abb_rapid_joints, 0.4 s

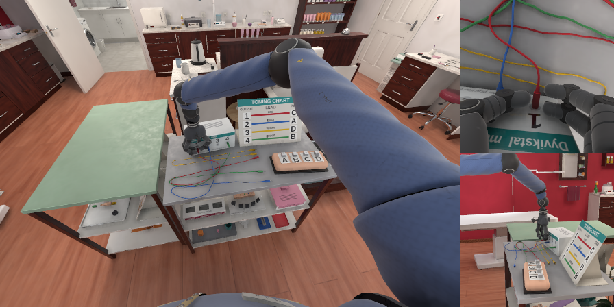R joints 97 -3 -119 71 -64 15 55, 840 168 61, 0 1 -100, -35 94 1, 17, tips 0 -21 159, 15 19 160, -15 19 160. Torso joints 784. Base. Camera 141 -3 751, 70 -1 -72, -2 -100 0
MoveAbsJ [96.9,-2.6,-118.9,71.0,-63.7,15.3,55.3], vmax, fine, tool0;
g_MoveTo 17.4;
Set_thumb [0.0,-20.7,158.9];
Set_index [15.2,19.2,159.9];
Set_middle [-15.2,19.2,159.8];
Set_torso [783.9];
Set_base [0.0,0.0,0.0];

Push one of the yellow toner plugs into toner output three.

MoveAbsJ [99.4,5.8,-116.6,82.2,-65.5,12.4,66.1], vmax, fine, tool0;
g_MoveTo 17.8;
Set_thumb [0.0,-20.6,158.9];
Set_index [15.2,19.1,160.1];
Set_middle [-15.2,20.5,160.0];
Set_base [-0.1,-0.1,0.0];
